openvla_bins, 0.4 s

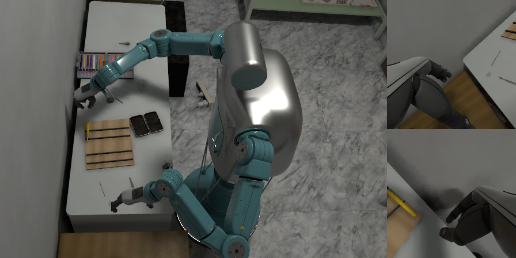R -444 -94 1654, -13 48 87, -98 5 -17, 5, tips 15 33 124, 16 61 126, 7 44 75. L -201 258 1340, -13 57 81, 99 0 15, 96, tips 15 12 123, 21 -106 124, 4 -106 125. Base. Camera 1598, 13 -56 -82

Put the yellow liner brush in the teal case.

140 178 95 111 123 119 12 128 128 128 128 128 128 128 128 128 128 128 128 128 128 128 255 128 128 128 128 128 128 128 128 128 128 128 128
